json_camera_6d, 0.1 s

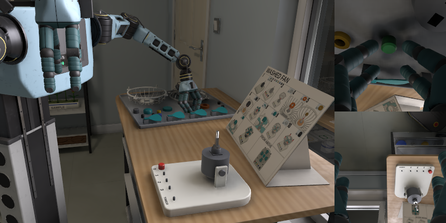R -175 -65 495, -1 94 35, -25 -34 91, 112, tips 19 -66 131, 19 66 131, -19 66 131, -19 -66 131. L 115 -14 1360, 18 98 6, 83 -19 53, 27, tips 18 21 131, 19 -22 131, -19 -21 131, -19 21 131. Base. Camera 483, 1 -94 -34
{"right": {"position": [-0.175, -0.065, 0.495], "rotation": [-0.967, 0.076, -0.242, -0.253, -0.339, 0.906], "gripper": 0.112, "thumb": [0.019, -0.066, 0.131], "index": [0.019, 0.066, 0.131], "middle": [-0.019, 0.066, 0.131], "ring": [-0.019, -0.066, 0.131]}, "left": {"position": [0.115, -0.014, 1.360], "rotation": [-0.527, 0.045, 0.849, 0.830, -0.186, 0.525], "gripper": 0.027, "thumb": [0.018, 0.021, 0.131], "index": [0.019, -0.022, 0.131], "middle": [-0.019, -0.021, 0.131], "ring": [-0.019, 0.021, 0.131]}, "base": [0.000, 0.000, 0.000]}

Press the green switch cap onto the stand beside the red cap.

{"right": {"position": [-0.175, -0.065, 0.495], "rotation": [-0.967, 0.076, -0.242, -0.253, -0.339, 0.906], "gripper": 0.112, "thumb": [0.019, -0.066, 0.131], "index": [0.019, 0.066, 0.131], "middle": [-0.019, 0.066, 0.131], "ring": [-0.019, -0.066, 0.131]}, "left": {"position": [0.114, -0.013, 1.359], "rotation": [-0.527, 0.045, 0.849, 0.830, -0.186, 0.526], "gripper": 0.027, "thumb": [0.018, 0.022, 0.131], "index": [0.019, -0.022, 0.131], "middle": [-0.019, -0.021, 0.131], "ring": [-0.019, 0.021, 0.131]}, "base": [0.000, 0.000, 0.000]}
